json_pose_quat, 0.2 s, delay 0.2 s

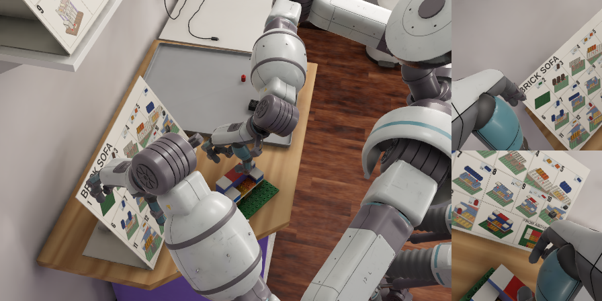R 539 266 97, -1 4 -100, 100 -1 -1, 28, tips 24 24 134, 25 91 135, 9 55 89. L 579 605 303, 0 0 -100, -100 0 0, 119, tips 21 14 152, 30 -130 154, 6 -130 154. Base. Camera 107 1064 1183, 32 -58 -75, -87 -49 1
{"right": {"position": [0.539, 0.266, 0.097], "rotation": [0.018, -0.711, -0.702, -0.010], "gripper": 0.028, "thumb": [0.024, 0.024, 0.134], "index": [0.025, 0.091, 0.135], "middle": [0.009, 0.055, 0.089]}, "left": {"position": [0.579, 0.605, 0.303], "rotation": [0.000, 0.707, -0.707, 0.001], "gripper": 0.119, "thumb": [0.021, 0.014, 0.152], "index": [0.030, -0.130, 0.154], "middle": [0.006, -0.130, 0.154]}, "base": [0.000, 0.000, 0.000]}

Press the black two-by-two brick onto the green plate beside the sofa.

{"right": {"position": [0.555, 0.201, 0.099], "rotation": [0.021, -0.590, -0.807, -0.012], "thumb": [0.024, 0.025, 0.134], "middle": [0.009, 0.055, 0.092]}, "left": {"position": [0.579, 0.605, 0.302], "rotation": [0.000, 0.707, -0.707, 0.000]}}
